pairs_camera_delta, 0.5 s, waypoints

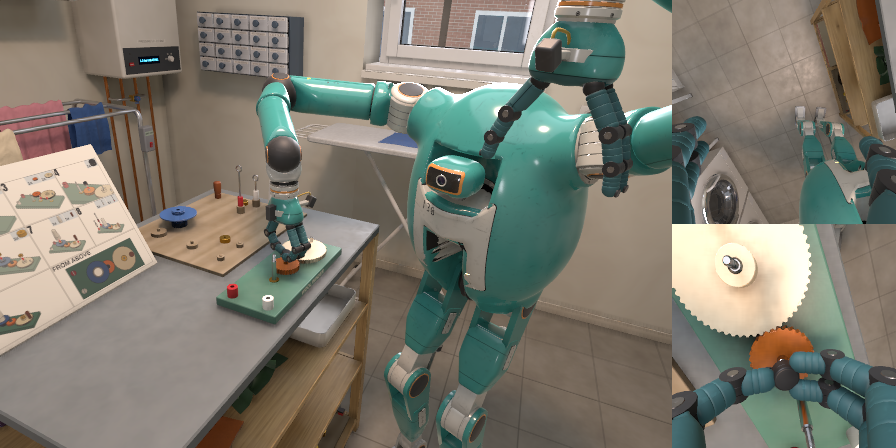R -112 74 970, -2 92 40, 72 29 -63, 9, tips 0 -14 128, 12 12 131, -12 11 130. L 243 -71 500, -5 90 42, -65 -35 67, 126, tips 0 75 145, 12 -74 147, -12 -74 147. Base. Camera 540, 5 -90 -42

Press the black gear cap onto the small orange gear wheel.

R: position x=-3 y=+11 z=+5 rotation rx=-0.1 ry=+0.1 rz=-0.1 grip=-9 thumb thumb_x=+0 thumb_y=+9 thumb_z=-5 index index_x=+0 index_y=-9 index_z=-5 middle middle_x=+0 middle_y=-7 middle_z=-4 | L: position x=-1 y=+0 z=+0 | base forward=-1 left=+0 turn_left=+0.0
